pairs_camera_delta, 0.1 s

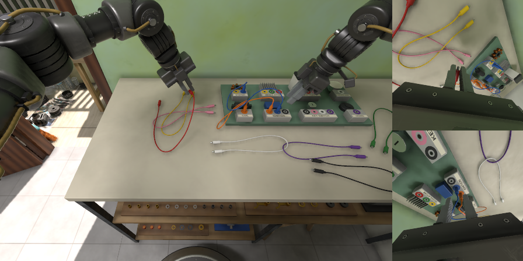R 328 -114 633, -33 53 78, -28 74 -62, 26. L -27 -148 660, 38 48 79, 81 -59 -3, 11. Base. Camera 535, 0 -64 -77

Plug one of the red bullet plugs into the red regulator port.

R: position x=-12 y=-12 z=-38 rotation rx=+0.0 ry=+4.2 rz=+4.2 grip=+11 | L: position x=+46 y=+0 z=-25 rotation rx=-10.6 ry=+4.9 rz=-16.8 grip=-11 | base forward=+0 left=+0 turn_left=+0.0
